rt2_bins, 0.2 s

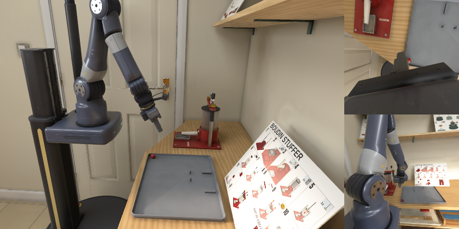R 400 -72 143, 37 18 -91, 43 -90 0, 0. Base. Camera 507 -1006 546, -5 94 -33, 100 6 2

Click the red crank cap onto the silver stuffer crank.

0 106 113 107 129 128 114 255 128 128 128
